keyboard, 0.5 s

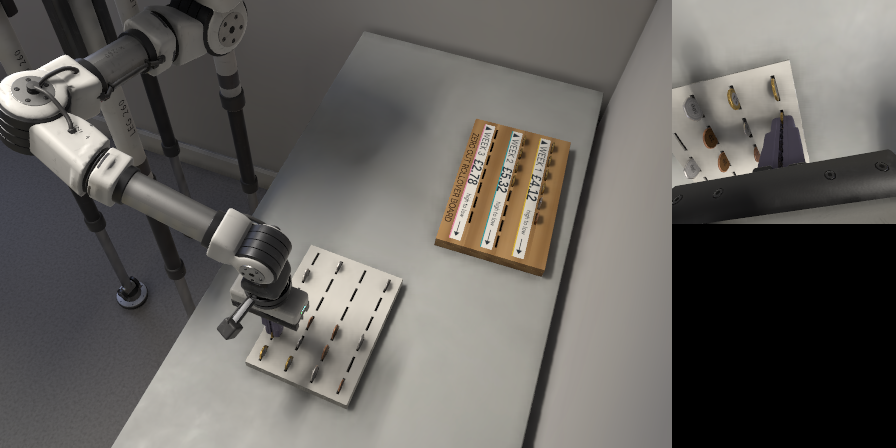R -99 942 472, 0 100 1, -91 -1 40, 2. Base. Camera 978, 0 81 59, 100 0 0

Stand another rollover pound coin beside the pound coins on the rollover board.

> d8 r25 w5 x2
